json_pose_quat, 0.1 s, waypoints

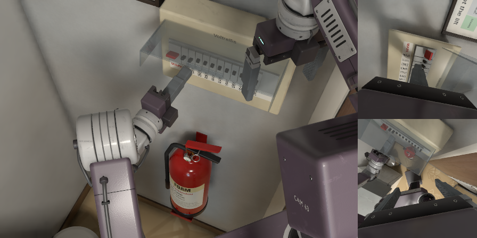R 301 -169 1616, 0 0 -100, 0 -100 0, 110. L 525 -82 1408, 60 -80 3, -2 3 100, 0. Camera -67 157 2241, 49 -18 -85, -36 -93 0
{"right": {"position": [0.301, -0.169, 1.616], "rotation": [0.001, -1.000, 0.000, 0.001], "gripper": 0.110}, "left": {"position": [0.525, -0.082, 1.408], "rotation": [0.682, 0.660, 0.218, 0.226], "gripper": 0.000}}

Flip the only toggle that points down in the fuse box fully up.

{"right": {"position": [0.302, -0.168, 1.616], "rotation": [0.000, -1.000, 0.000, 0.000]}, "left": {"position": [0.495, -0.049, 1.398], "rotation": [0.685, 0.658, 0.216, 0.225], "gripper": 0.040}}
